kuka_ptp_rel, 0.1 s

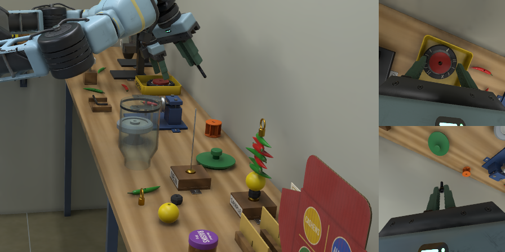R joints 143 43 -86 86 -101 83 -173, 666 -267 265, 58 0 -82, -49 80 -34, 12. L joints 119 34 -78 56 -108 77 29, 742 343 62, 37 4 -93, 14 -99 1, 74. Torso joints 326. Base. Camera 189 -1761 643, 29 90 -33, 96 -28 8

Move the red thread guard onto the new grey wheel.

R: GRIP(9.3)
